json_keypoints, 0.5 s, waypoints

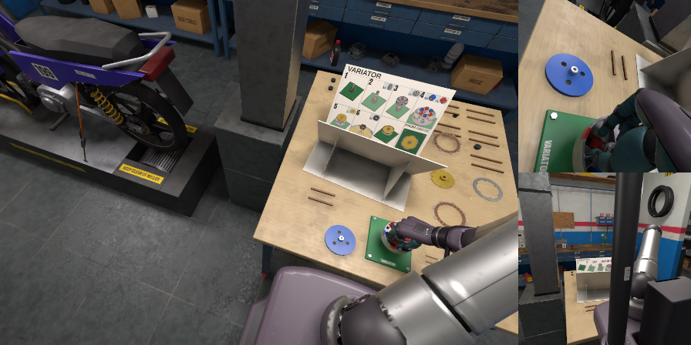R 392 -162 89, 0 0 -100, 40 92 0, 8, tips 15 30 124, 16 63 126, 7 43 68, -10 41 60, -21 40 55. Base. Camera 7 176 907, 50 18 -85, 34 -94 0
{"arm": {"points": [392.6, -161.8, 209.2, 386.6, -174.3, 89.2, 397.7, -148.7, 89.3], "thumb": [14.8, 30.2, 124.3], "index": [15.5, 62.7, 125.8], "middle": [6.6, 43.5, 67.7], "ring": [-9.8, 41.1, 60.2], "little": [-21.4, 39.9, 54.8]}, "base": [0.0, 0.0, 0.000]}

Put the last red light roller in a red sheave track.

{"arm": {"points": [399.6, -190.4, 277.0, 390.1, -205.7, 156.9, 409.2, -174.8, 157.0], "thumb": [15.9, 25.9, 124.6], "index": [14.8, 67.7, 125.9], "middle": [6.6, 43.0, 70.2], "ring": [-9.7, 40.1, 63.8], "little": [-21.5, 39.9, 57.3]}, "base": [0.1, 0.0, 0.000]}
